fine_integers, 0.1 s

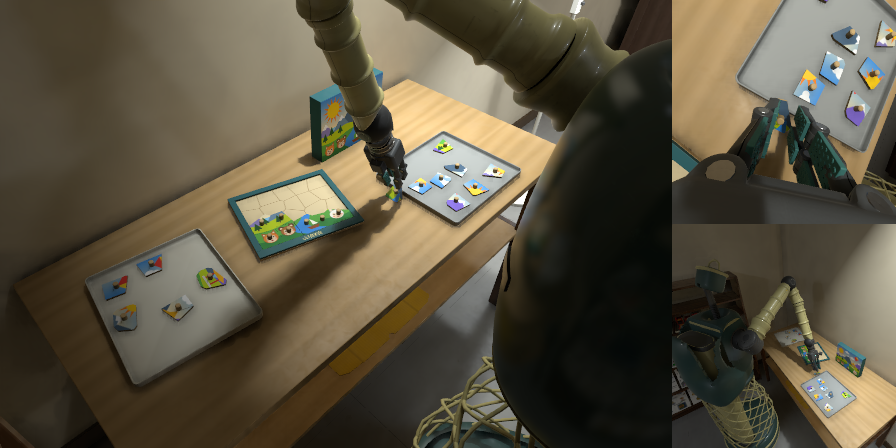R 423 -533 75, -22 -38 -90, -95 30 11, 22. Base. Camera 307 461 859, 19 -69 -69, -96 -27 0
42313,-53335,7481,16309,-21659,2451,2200,0,0,0

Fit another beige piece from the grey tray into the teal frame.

42259,-53491,7443,16310,-21658,2440,2200,3,-1,-5
